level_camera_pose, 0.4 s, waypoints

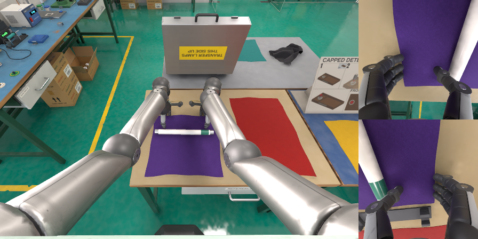R 143 705 556, -1 100 1, 4 -1 100, 64, tips 0 -42 145, 23 40 147, 0 40 147, -23 40 147. L -78 706 559, 0 100 1, -4 1 -100, 65, tips 0 43 145, 23 -39 146, 0 -40 146, -23 -40 146. Base. Head 0 52. Camera 1523, 0 78 62, 100 0 0
R536676389499600501504499600064t500500500i500500500m500500500r500500500 L480676390500600501496501400065t500500500i500500500m500500500r500500500 B500500500 E500500

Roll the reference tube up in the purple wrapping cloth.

R536677389499600500505500600042t500506500i500492500m500492500r500493500 L480678389499600500495500400043t500495500i500505501m500508500r500508500
